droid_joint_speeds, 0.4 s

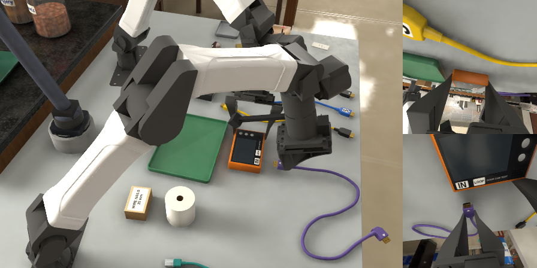R joints 31 46 59 61 101 36, 481 -55 35, 30 -4 -95, 10 99 -1, 19. L joints 26 27 99 37 51 -64, 406 41 20, -7 -67 -74, 99 -11 0, 70. Camera 348 -591 654, -6 70 -72, 100 10 1

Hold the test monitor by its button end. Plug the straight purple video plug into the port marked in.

[0.04, -0.03, 0.15, -0.07, 0.02, 0.08, 0.82, 0.00, 0.00, 0.00, 0.00, 0.00, 0.00, 0.21]
